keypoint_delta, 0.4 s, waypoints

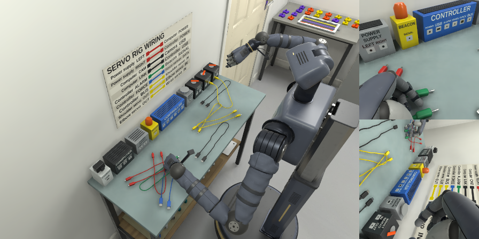R 287 900 1280, -53 75 40, -59 2 -80, 9, tips 15 30 124, 15 64 126, 6 43 74, -10 40 66, -21 38 59. L 0 1157 776, 35 87 35, 70 0 -71, 12, tips 16 -28 125, 15 -65 126, 6 -44 74, -10 -40 66, -22 -39 60. Base. Camera 1172, 0 73 68, 100 0 0

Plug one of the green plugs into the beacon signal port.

R500500500502500505497500497t500500500i500500500m500500500r500500500l500500500 L500499500492500509508500492t499492500i501510500m500500500r500500500l501500499 B500500500
